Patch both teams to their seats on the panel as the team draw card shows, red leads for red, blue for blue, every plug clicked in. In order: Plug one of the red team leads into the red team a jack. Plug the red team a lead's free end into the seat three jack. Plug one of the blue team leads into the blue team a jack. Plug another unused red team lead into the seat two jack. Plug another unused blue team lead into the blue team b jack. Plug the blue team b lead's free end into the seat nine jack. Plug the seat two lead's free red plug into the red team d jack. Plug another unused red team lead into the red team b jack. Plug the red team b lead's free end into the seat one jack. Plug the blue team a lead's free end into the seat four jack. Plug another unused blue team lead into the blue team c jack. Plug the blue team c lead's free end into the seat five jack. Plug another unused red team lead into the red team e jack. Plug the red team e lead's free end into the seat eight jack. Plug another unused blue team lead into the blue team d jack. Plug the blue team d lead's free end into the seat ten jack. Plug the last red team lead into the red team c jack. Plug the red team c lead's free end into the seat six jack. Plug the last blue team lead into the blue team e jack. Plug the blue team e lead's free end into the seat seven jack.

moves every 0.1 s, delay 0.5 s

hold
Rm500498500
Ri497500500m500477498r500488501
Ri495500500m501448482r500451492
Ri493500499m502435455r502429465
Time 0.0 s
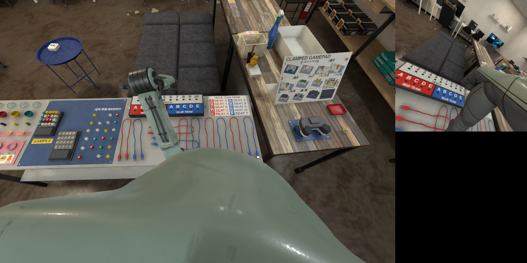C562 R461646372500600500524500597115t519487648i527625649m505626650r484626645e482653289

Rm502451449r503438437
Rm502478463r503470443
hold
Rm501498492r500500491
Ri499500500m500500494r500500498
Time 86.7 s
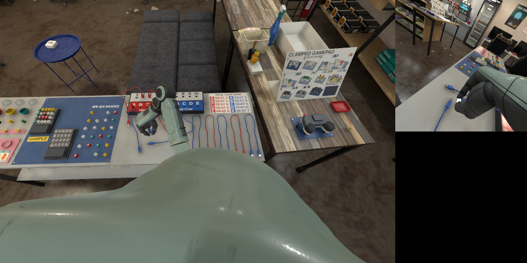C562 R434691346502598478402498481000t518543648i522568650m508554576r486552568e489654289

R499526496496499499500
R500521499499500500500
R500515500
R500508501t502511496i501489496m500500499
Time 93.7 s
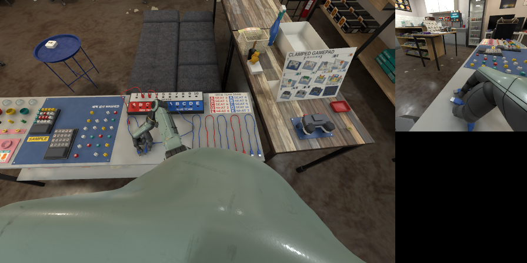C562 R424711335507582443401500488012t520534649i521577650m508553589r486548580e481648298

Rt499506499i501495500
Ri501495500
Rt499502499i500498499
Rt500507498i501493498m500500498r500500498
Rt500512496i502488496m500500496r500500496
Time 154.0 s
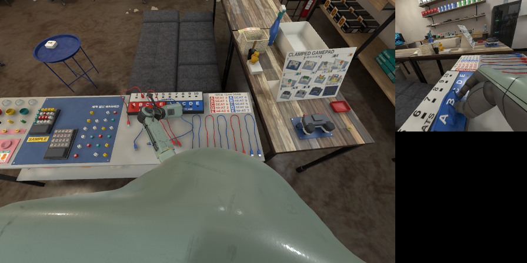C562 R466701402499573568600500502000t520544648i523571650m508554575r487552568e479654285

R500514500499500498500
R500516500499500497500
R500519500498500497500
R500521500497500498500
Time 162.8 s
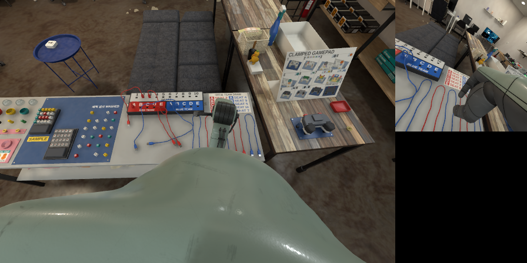C562 R526666355499600501524499597011t519535649i521578650m508553589r487548580e505663260

B500500497
B500500492
B500500485
B500500480
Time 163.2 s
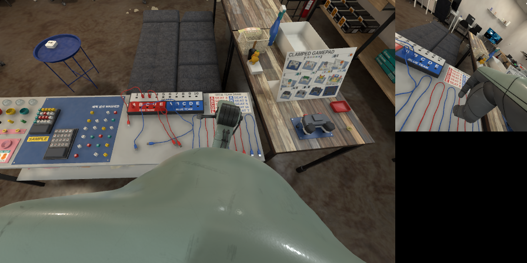C562 R527667354500600500523500597011t519535649i521578650m508553589r487548580e505663259

R501500500 B500500474
B500500469
B500500464
B500500459
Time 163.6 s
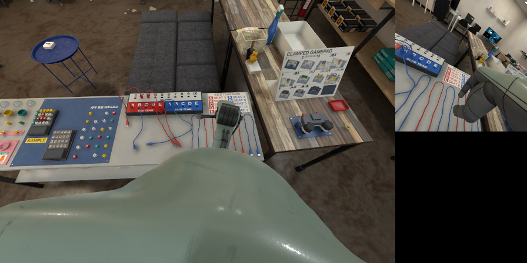C562 R526667355500600500523500597011t519535649i521578650m508553589r487548580e505663260

B500500455
R501500499 B500500451
B500500447
B500500443
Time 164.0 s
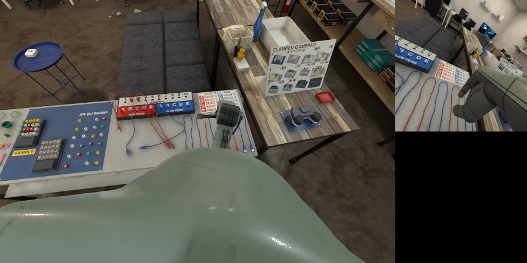C562 R527667355500600500523500597011t519535649i521578650m508553589r487548580e504663260

B500500440
B500500438
B500500436
B500500434
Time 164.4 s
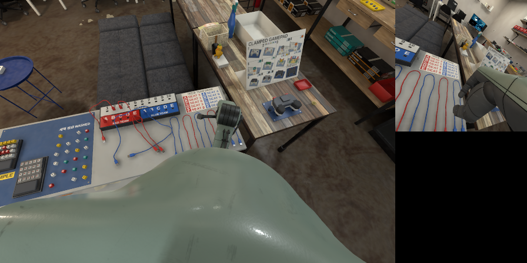C562 R527667354500600500523500597011t519535649i521578650m508553589r487548580e505663259

B500500433
B500500432
B500500432
B500500433
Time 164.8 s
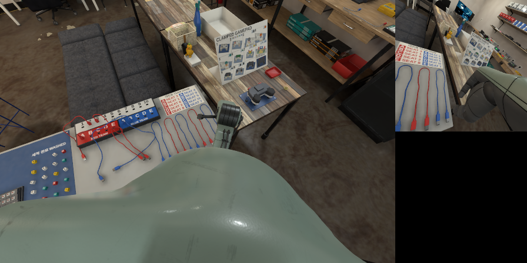C562 R527667354500600500523500597011t519535649i521578650m508553589r487548580e504663260

B500500433
B500500434
B500500437
B500500439
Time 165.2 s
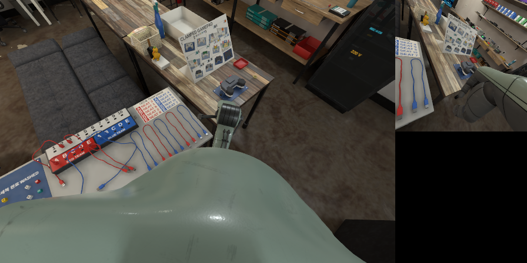C562 R527667354500600500523500597011t519535649i521578650m508553589r487548580e504663260

B500500442
B500500445
B500500448
B500500452
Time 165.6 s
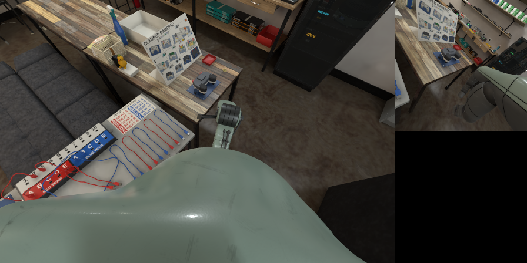C562 R527667354500600500523500597011t519535649i521578650m508553589r487548580e504663260

B500500457
B500500461
B500500466
B500500471
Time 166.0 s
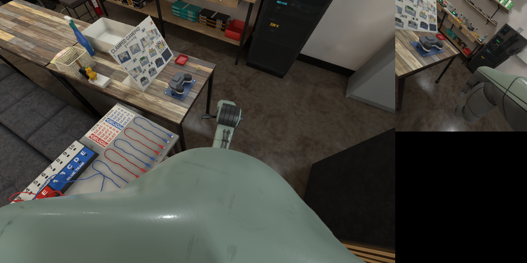C562 R527667354500600500523500597011t519535649i521578650m508553589r487548580e504663260

R499500501 B500500477
B500500483
R499500500 B500500488
B500500494
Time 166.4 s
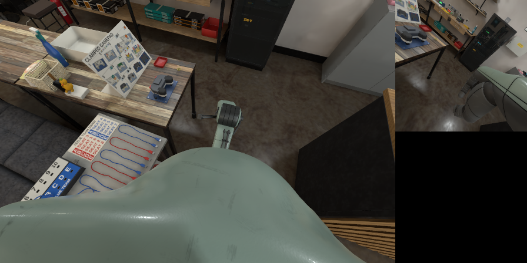C562 R527667354500600500523500597011t519535649i521578650m508553589r487548580e504663259

B497500498
B490500500
B479500500
B469500500
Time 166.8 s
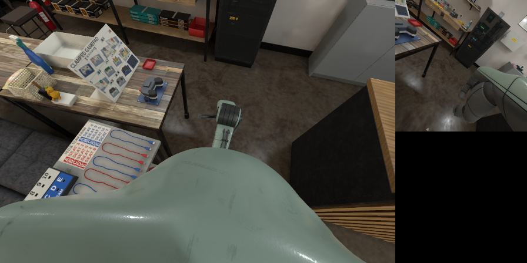C562 R527667355500600500523500597011t519535649i521578650m508553589r487548580e505663260

B460500500
B453500500
B447500500
B444500499
